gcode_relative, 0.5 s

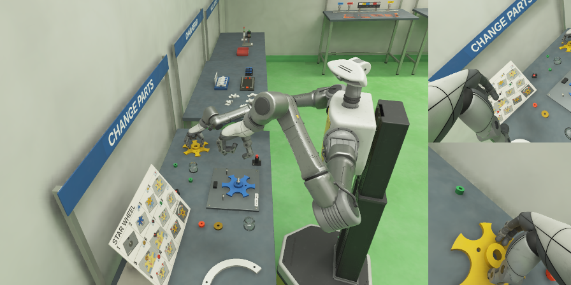R 849 -97 24, 0 0 -100, 94 33 0, 54, tips 13 16 134, 25 85 135, 7 86 135, -11 43 71. L 417 508 473, 0 0 -100, -100 0 0, 33, tips 14 -17 124, 16 -84 126, 6 -47 80, -11 -44 71. Base. Camera 185 1274 1070, 30 -77 -56, -94 -34 -5

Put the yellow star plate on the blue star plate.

T1 G91 G1 X0.0 Y0.0 Z0.0 A0.0 B0.0 C0.0 S43.7
T1 M100 (thumb) 0.0 0.1 0.0
T1 M100 (index) 0.0 -7.3 0.1
T1 M100 (middle) 0.0 -8.7 0.0
T2 G91 G1 X0.0 Y0.0 Z0.0 A0.0 B0.0 C0.0 S32.4
